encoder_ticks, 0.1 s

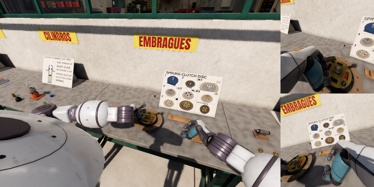R joints 128 90 -106 135 45 -36 105, 625 -289 120, 27 65 -71, 92 -39 0, 8, tips 24 38 133, 26 78 136, 8 54 93. L joints 105 34 -81 122 31 -95 131, 718 -23 77, 32 -42 -85, -78 -62 2, 1, tips 24 -41 133, 27 -71 136, 9 -55 80. Torso joints 368. Base. Camera 113 -175 704, 80 20 -57, 23 -97 -2
3499,3070,842,3585,2564,1640,3247,8,24,38,133,26,78,136,8,54,93,3237,2434,1128,3440,2398,973,3543,1,24,-41,133,27,-71,136,9,-55,80,368,0,0,2048

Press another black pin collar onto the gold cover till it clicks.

3500,3071,843,3586,2566,1640,3246,8,24,37,133,26,78,136,8,54,93,3239,2434,1122,3440,2396,976,3547,0,25,-44,132,28,-67,134,9,-55,79,367,0,0,2048
